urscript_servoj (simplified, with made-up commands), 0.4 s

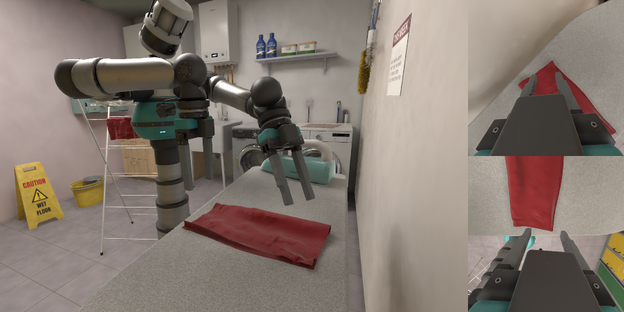R joints 89 14 -89 72 -91 90 -156, 479 -10 1000, 1 1 -100, 55 -83 0, 62. L joints 69 23 -59 65 46 -74 33, 638 137 988, 52 -2 -85, -4 -100 0, 39. Torso joints 288. Camera 959 -147 1174, -88 41 -24, 43 90 -3
right: servoj([1.5587, 0.2517, -1.5574, 1.2584, -1.5860, 1.5635, -2.7232])
right: rq_move(58)
left: servoj([1.2067, 0.4042, -1.0384, 1.1419, 0.8043, -1.2890, 0.5808])
left: rq_move(129)
set_torso([0.288])

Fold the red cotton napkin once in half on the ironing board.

halt
